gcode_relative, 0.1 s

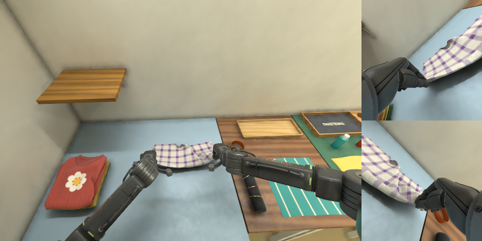R 538 -114 63, 13 3 -99, 97 22 14, 0, tips 11 34 106, 19 38 104, 5 42 107, -11 38 102, -24 40 92. L 479 156 64, 14 3 -99, -97 -21 -14, 0, tips 13 -34 106, 15 -45 106, 5 -38 53, -9 -36 47, -18 -35 43. Base. Camera 134 7 705, 69 6 -72, 9 -100 0

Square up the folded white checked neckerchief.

T1 G91 G1 X6.4 Y3.1 Z11.6 A0.5 B-1.5 C0.7 S0.0
T2 G91 G1 X3.7 Y3.8 Z11.5 A0.3 B-1.7 C0.5 S0.0
